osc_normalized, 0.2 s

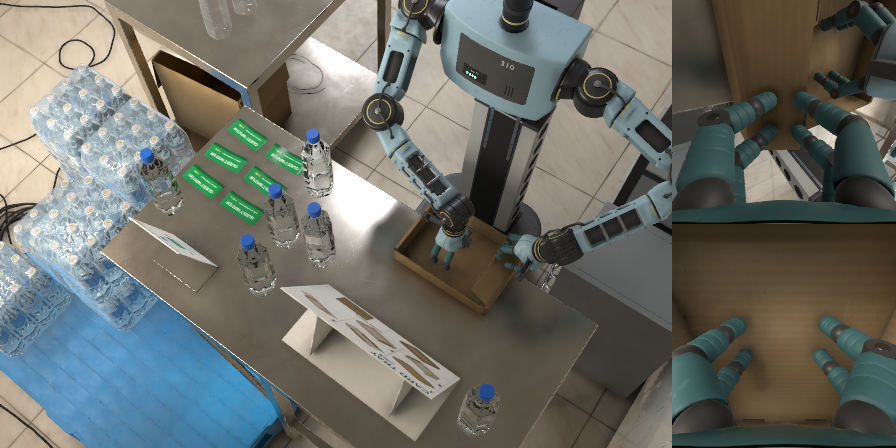R 400 96 16, 0 1 -100, -100 1 0, 64, tips 18 -42 130, 19 39 130, -19 38 131, -19 -40 131. L 362 241 97, -2 -52 -85, -2 -85 52, 14, tips 19 16 131, 19 -14 131, -19 -14 131, -19 15 131. Base. Camera 1236 439 1840, -35 -31 -88, -59 81 -5

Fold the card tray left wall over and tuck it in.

[0.003, 0.000, 0.000, 0.004, 0.001, -0.004, -0.16, 0.000, 0.000, 0.000, 0.000, 0.000, 0.000, 0.000, 0.006, 0.003, 0.000, 0.000, 0.000, 0.000, 0.000, 0.000, 0.000, 0.000, 0.000, 0.74, 0.000, 0.000, 0.000, 0.000, 0.000, 0.000, 0.000, 0.000, 0.000, 0.000, 0.000, 0.000, 0.000, 0.000, 0.000]
